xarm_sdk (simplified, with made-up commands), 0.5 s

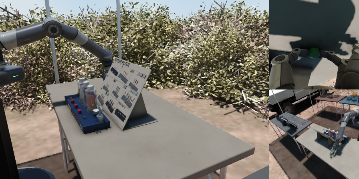R 537 563 14, 27 -5 -96, 38 92 5, 28, tips 0 -27 157, 30 122 159, 0 24 159, -30 122 159. Base. Camera 1301 -676 518, -42 85 -31, 90 43 -2
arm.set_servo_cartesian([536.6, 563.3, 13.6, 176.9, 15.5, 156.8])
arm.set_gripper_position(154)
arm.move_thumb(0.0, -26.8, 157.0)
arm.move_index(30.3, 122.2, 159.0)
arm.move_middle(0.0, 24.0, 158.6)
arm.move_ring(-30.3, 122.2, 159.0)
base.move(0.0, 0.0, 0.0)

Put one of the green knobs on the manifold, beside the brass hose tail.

arm.set_servo_cartesian([536.7, 563.8, 34.8, 176.9, 15.5, 156.9])
arm.set_gripper_position(58)
arm.move_thumb(0.0, -8.7, 148.4)
arm.move_index(30.3, 107.4, 170.0)
arm.move_middle(0.0, -2.7, 144.8)
arm.move_ring(-30.3, 107.4, 170.0)
